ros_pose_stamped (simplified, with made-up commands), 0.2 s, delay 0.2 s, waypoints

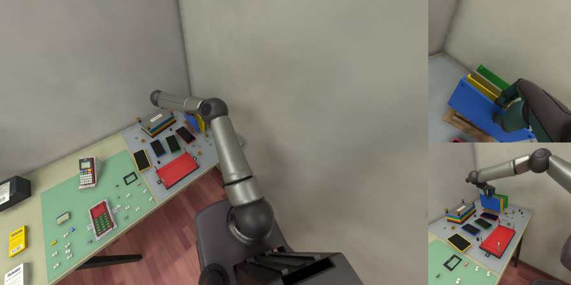R 734 91 994, 8 -19 -98, 39 -90 20, 0, tips 15 34 124, 23 50 125, 6 48 125, -10 43 56, -22 42 51. Base. Camera 15 133 1598, 58 -17 -80, -28 -96 0
pose: {position: {x: 0.7339, y: 0.0915, z: 0.9937}, orientation: {x: 0.974, y: 0.204, z: 0.019, w: 0.100}}
gripper: {position: 0.0000}
thumb: {thumb_x: 0.0155, thumb_y: 0.0339, thumb_z: 0.1241}
index: {index_x: 0.0228, index_y: 0.0498, index_z: 0.1245}
middle: {middle_x: 0.0065, middle_y: 0.0481, middle_z: 0.1251}
ring: {ring_x: -0.0101, ring_y: 0.0429, ring_z: 0.0557}
little: {little_x: -0.0220, little_y: 0.0418, little_z: 0.0511}
base: {forward: 0.0000, left: 0.0000, turn_left: 0.000}

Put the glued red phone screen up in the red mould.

pose: {position: {x: 0.7351, y: 0.0884, z: 0.9923}, orientation: {x: 0.974, y: 0.203, z: 0.020, w: 0.102}}
thumb: {thumb_x: 0.0170, thumb_y: 0.0485, thumb_z: 0.1186}
index: {index_x: 0.0214, index_y: 0.0441, index_z: 0.1221}
middle: {middle_x: 0.0050, middle_y: 0.0405, middle_z: 0.1199}
ring: {ring_x: -0.0102, ring_y: 0.0434, ring_z: 0.0554}
little: {little_x: -0.0216, little_y: 0.0419, little_z: 0.0512}
base: {forward: 0.0003, left: 0.0001, turn_left: 0.000}
